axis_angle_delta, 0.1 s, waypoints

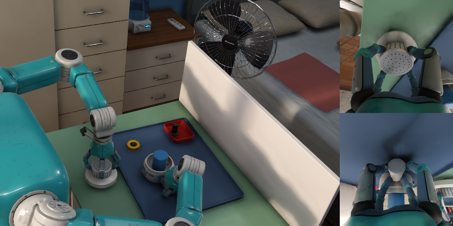R 532 -77 831, 5 51 -86, -65 67 36, 32, tips 0 -23 123, 25 0 123, 0 22 122, -22 0 122. L 348 70 864, 0 0 -100, 42 91 0, 62, tips 0 37 122, 38 0 123, 0 -38 123, -38 0 122. Base. Camera -166 -928 2002, 48 62 -62, 84 -53 12

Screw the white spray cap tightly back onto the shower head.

right position: 0.0 -0.1 -0.1; rotation: -0.71 0.54 -0.46 0.9; gripper: 1.7; thumb: 0.0 2.0 -1.0; index: -2.8 0.0 -1.5; middle: 0.0 -2.6 -1.5; ring: 2.7 0.0 -1.6
left position: 0.3 -0.1 5.4; rotation: -0.30 -0.25 -0.92 0.3; gripper: 4.8; thumb: 0.0 -2.8 -1.1; index: -3.8 0.0 -1.7; middle: 0.0 3.9 -1.8; ring: 3.8 0.0 -1.7
base: 0.0 0.0 -0.1
